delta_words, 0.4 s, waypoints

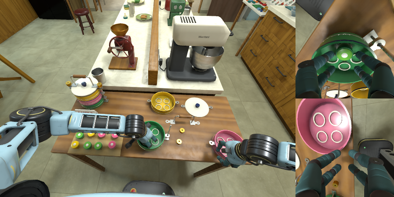R 337 600 143, 2 98 17, -12 17 -98, 15, tips 19 -16 131, 19 16 131, -19 16 131, -19 -16 131. L -3 631 237, 20 96 18, -66 0 75, 44, tips 19 30 131, 19 -30 131, -19 -30 131, -19 29 131. Base. Head 4 53. Camera 684, 0 80 61, 100 0 0

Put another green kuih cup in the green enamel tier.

R right 0 open 1t500500500i500500500m500500500r500500500 L left 10 up 118 away 5 cw 2 tipright 1 close 1t500500500i500500500m500500500r500500500 E500500
